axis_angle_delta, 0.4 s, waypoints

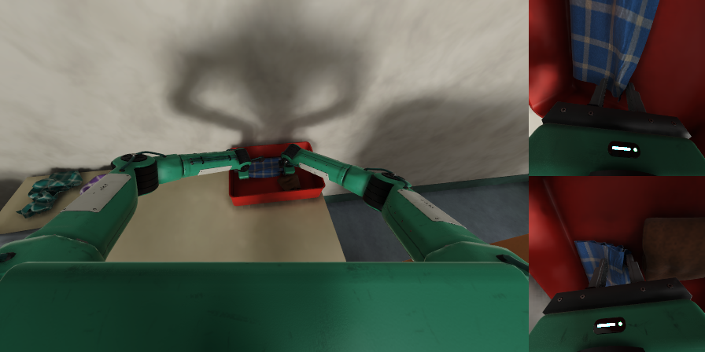R 722 -109 36, 34 5 -94, -93 -15 -34, 35. L 693 106 36, 33 4 -94, -93 -13 -33, 36. Base. Head 0 54. Camera 130 0 807, 58 0 -82, 0 -100 0

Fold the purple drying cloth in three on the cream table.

right position: -6.8 -1.0 12.7; rotation: -0.06 1.00 0.00 9.4
left position: -7.1 -0.7 13.0; rotation: -0.16 0.98 0.07 9.6
base: 0.0 0.0 0.0
head: -0.1 0.0
